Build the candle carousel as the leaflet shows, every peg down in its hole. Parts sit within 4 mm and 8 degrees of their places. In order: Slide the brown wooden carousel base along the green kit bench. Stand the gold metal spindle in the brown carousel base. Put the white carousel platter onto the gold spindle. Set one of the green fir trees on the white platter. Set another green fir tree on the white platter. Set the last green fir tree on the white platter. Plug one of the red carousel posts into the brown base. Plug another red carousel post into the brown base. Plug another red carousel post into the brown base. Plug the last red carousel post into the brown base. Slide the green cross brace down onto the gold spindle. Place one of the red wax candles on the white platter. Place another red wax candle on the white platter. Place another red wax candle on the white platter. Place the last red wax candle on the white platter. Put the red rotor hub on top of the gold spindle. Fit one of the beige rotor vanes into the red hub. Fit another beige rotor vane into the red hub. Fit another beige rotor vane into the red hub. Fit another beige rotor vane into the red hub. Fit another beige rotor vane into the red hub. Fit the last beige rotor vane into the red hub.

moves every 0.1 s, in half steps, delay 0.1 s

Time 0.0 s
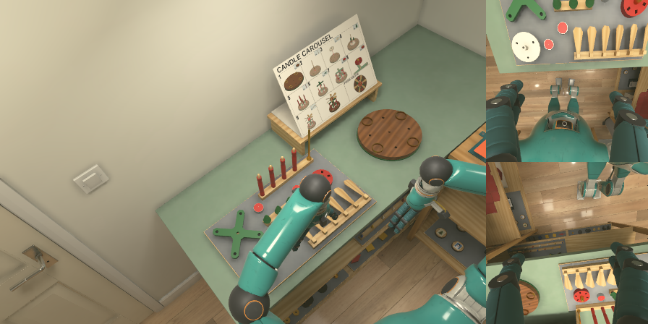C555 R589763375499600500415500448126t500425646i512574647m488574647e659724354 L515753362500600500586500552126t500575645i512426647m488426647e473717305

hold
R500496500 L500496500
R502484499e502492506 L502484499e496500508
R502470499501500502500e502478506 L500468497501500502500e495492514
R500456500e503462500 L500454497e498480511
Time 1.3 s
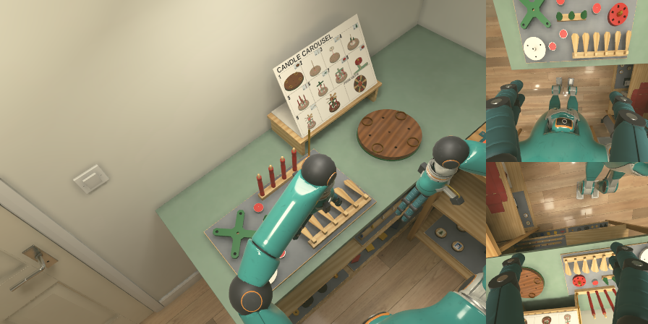C555 R590738374498600502415500448126t500425646i512574647m488574647e659699349 L516727361499600502586500552126t500575645i512426647m488426647e476700305

R502456499e499438476 L500458497e514458489
R500460500e498438474 L500462500e517462490
R498466501e495438474 L500466503e520464487
R498474504e489438473 L498476504e523470487
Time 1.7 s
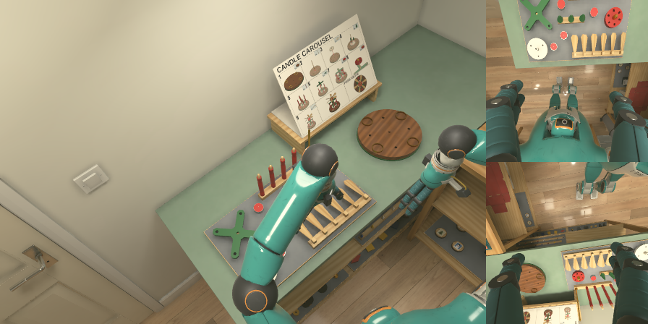C555 R590729374499600502415500448126t500425646i512574647m488574647e658685343 L516718360499600502586500552126t500575645i512426647m488426647e480692303

R496486505497500500500e486446478 L495490506497500500500e520482490
R495502506496500498500e488474494 L494506509496500498500
R498508507 L494512509
R501504504
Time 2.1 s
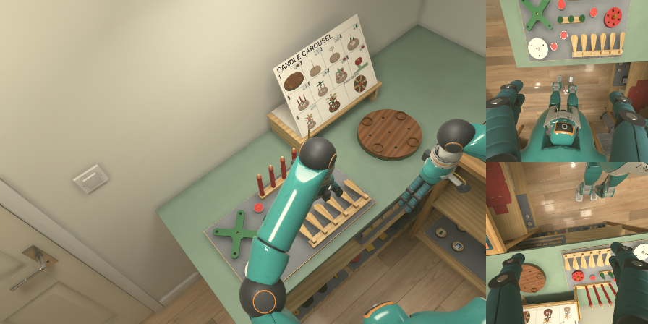C555 R589729375500600500415500447126t500425646i512574647m488574647e655678341 L515719362500600499586500552126t500575645i512426647m488426647e483691302

hold
hold
B501500500
B508503496
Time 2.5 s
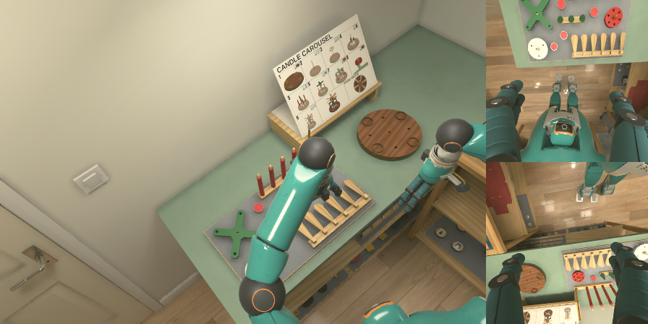C555 R589728375500600500415500447126t500425646i512574647m488574647e656679341 L515718362500600500586500552126t500575645i512426647m488426647e483690302

B522508490
B537513484
B548516480
B551517479
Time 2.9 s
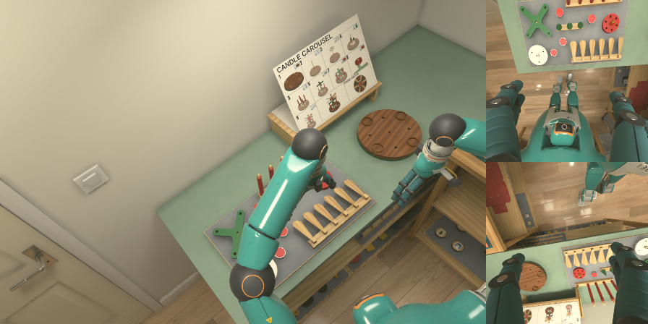C555 R583729383499600501413500451126t500425646i512574647m488574647e648679347 L508718373500600500588500548126t500575645i512426647m488426647e473690315

B547515480
B535512484
B520507491
hold
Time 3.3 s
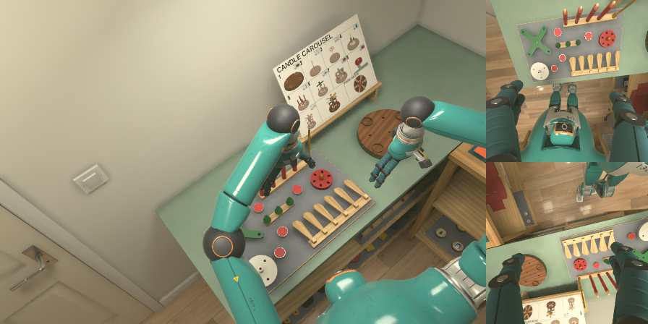C555 R574729395500600500411500455126t500425646i512574647m488574647e639679354 L500718388500600500590500544126t500575645i512426647m488426647e463690331

B500500500
hold
B502500499
B504501498
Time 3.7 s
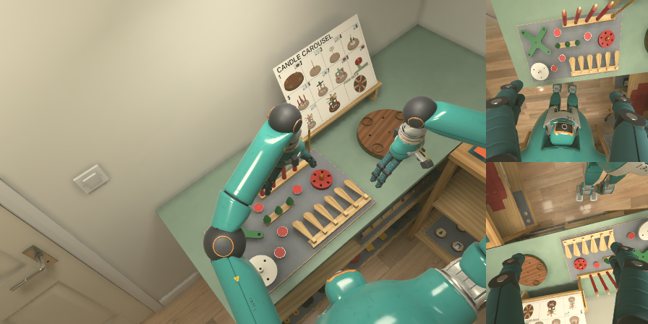C555 R575728393500600501411500455126t500425646i512574647m488574647e639679354 L501718387500600500590500544126t500575645i512426647m488426647e463690331

B505502498
B506502498
B506502497
B507503497
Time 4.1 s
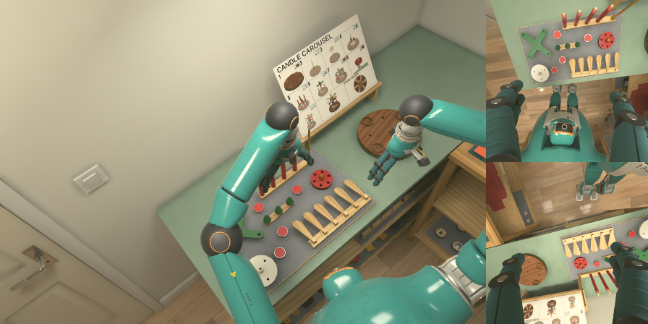C555 R574728395500600501410500456126t500425646i512574647m488574647e638679355 L500718389500600500590500543126t500575645i512426647m488426647e461690333

B507503497
B508503497
B508503496
B509503496
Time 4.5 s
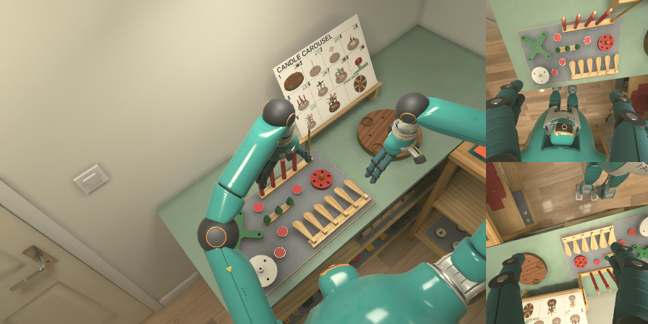C555 R573728397500600500410500457126t500425646i512574647m488574647e636679357 L498718392500600500591500542126t500575645i512426647m488426647e459690336

B509503496
B510503496
B510503496
B510504496
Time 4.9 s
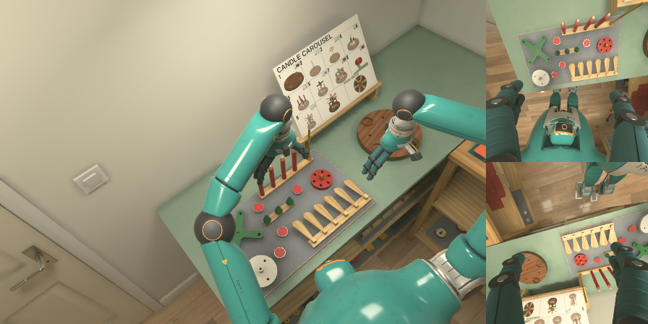C555 R571728400500600500409500458126t500425646i512574647m488574647e633679359 L496718396500600500591500541126t500575645i512426647m488426647e457690341

B510504495
B511504495
B511503495
B510503496
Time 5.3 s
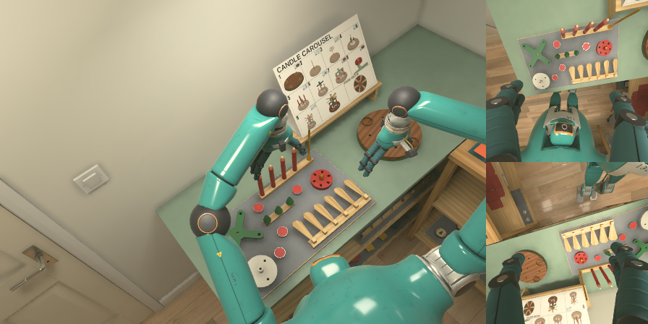C555 R569728403500600501409500459126t500425646i512574647m488574647e631679361 L494718400500600500592500540126t500575645i512426647m488426647e454690345

B509503496
B509504496
B510504496
B509503496
